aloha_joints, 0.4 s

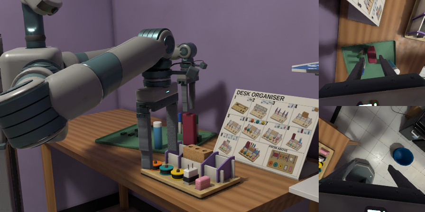R joints 88 93 -67 132 -76 105 -100, 349 -480 972, 0 0 -100, -63 -78 0, 128. L joints 93 46 -88 88 91 -94 -3, 666 329 901, 0 0 -100, -69 -72 0, 56. Torso joints 607. Base. Camera 158 -1353 1269, 21 96 -20, 97 -22 -4
[1.615, 0.811, -1.536, 1.530, 1.597, -1.633, -0.046, 0.44, 1.541, 1.616, -1.175, 2.304, -1.325, 1.835, -1.743, 1.00, 0.607, 0.000, 0.000, 0.000]

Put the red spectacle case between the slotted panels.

[1.549, 0.814, -1.563, 1.537, 1.554, -1.558, -0.050, 0.44, 1.538, 1.618, -1.178, 2.305, -1.328, 1.830, -1.744, 1.00, 0.609, 0.000, 0.000, 0.000]
